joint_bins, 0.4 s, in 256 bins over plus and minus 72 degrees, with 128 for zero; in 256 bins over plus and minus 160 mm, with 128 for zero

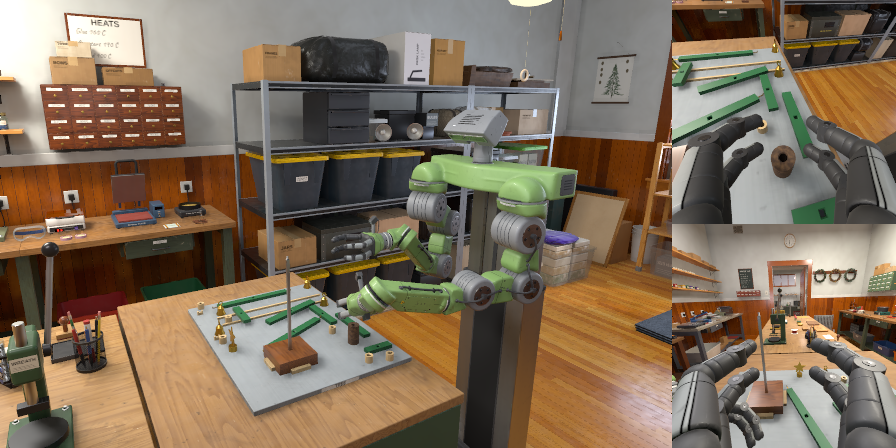R joints -20 -59 60 129 -17 -51 126, 474 -147 306, 100 0 0, 0 -100 -1, 60, tips 18 -38 147, 18 38 146, -18 38 147, -18 -38 147. L joints -8 -9 88 24 104 -128 54, 475 -73 127, -21 -81 -55, -97 25 0, 48, tips 18 32 147, 18 -32 147, -18 -32 147, -18 32 147. Torso joints 664. Base. Camera 1189 1042 749, -49 -84 -25, -86 50 0

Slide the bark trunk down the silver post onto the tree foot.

128 128 128 128 128 128 128 120 128 128 128 128 128 128 128 128 128 128 128 128 127 129 127 128 127 129 127 97 128 128 128 128 128 128 128 128 128 128 128 128 128 128 128 128
